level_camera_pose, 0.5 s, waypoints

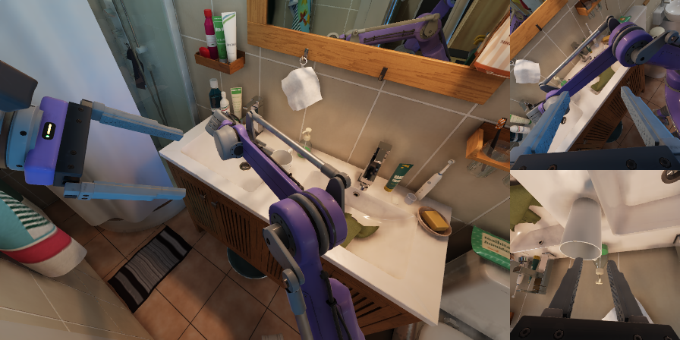R 43 561 610, 62 71 34, -49 0 87, 38. L -112 217 208, 74 59 33, 16 32 -93, 80. Camera 1580, 0 75 67, 100 0 0
R511640403562571534451500587038 L472554302574559533516532407080

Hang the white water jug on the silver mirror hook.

R520653411561571534451500587030
